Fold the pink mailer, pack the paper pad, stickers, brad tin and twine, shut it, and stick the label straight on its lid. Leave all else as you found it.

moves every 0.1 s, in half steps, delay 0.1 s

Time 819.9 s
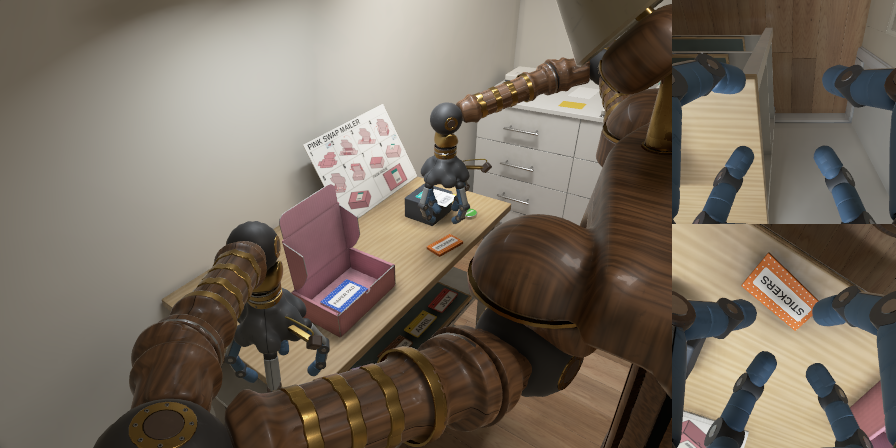C533 R562693548500600500416500445067t500456679i545500679m500543679r477500679e664599552 L461680401500600500506500400093t500556679i556500679m500444679r444500679e463589299

Rt500505500i495500500m500496500r505500500
Rt500505500i495500500m500495500r505500500
Rt500505500i495500500m500495500r505500500
Rt500505500i495500500m500495500r505500500
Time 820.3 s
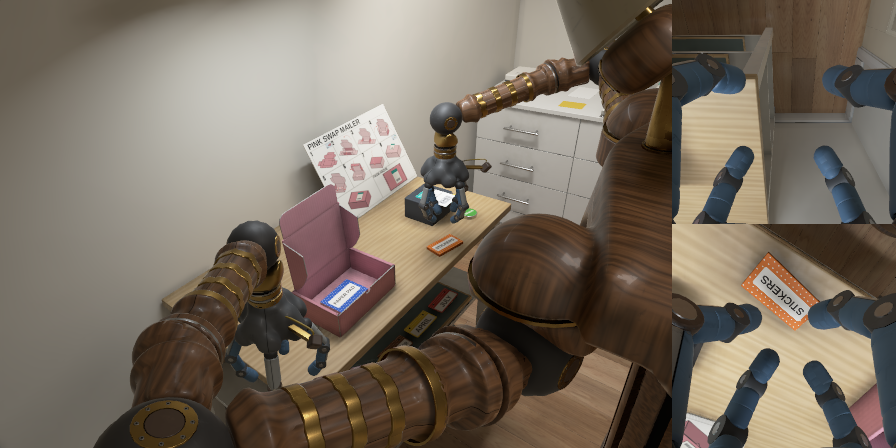C533 R562693548500600500416500445056t500462679i540500679m500538679r482500679e664599552 L461680401500600500506500400093t500556679i556500679m500444679r444500679e463589299

Rt500505500i495500500m500495500r505500500
Rt500505500i495500500m500495500r505500500
Rt500505500i495500500m500495500r506500500
Rt500505500i495500500m500495500r506500500
